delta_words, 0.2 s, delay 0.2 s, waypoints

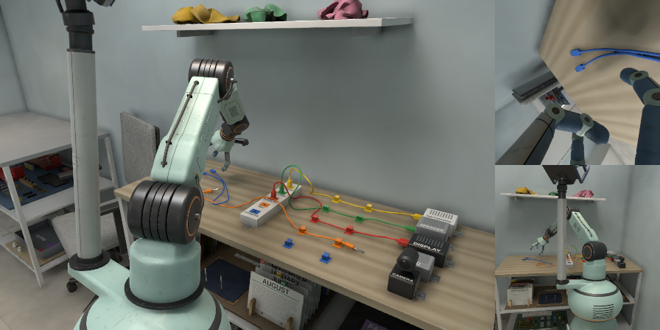R -150 498 1360, -40 71 57, -40 43 -81, 80, tips 0 28 102, 61 35 147, -39 23 147. Base. Camera 622, -1 37 93, 100 3 0

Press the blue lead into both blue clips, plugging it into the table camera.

R right 5 down 12 away 30 tipaway 10 ccw 20 tipright 20t500500501i500500500m500500500 B500500500
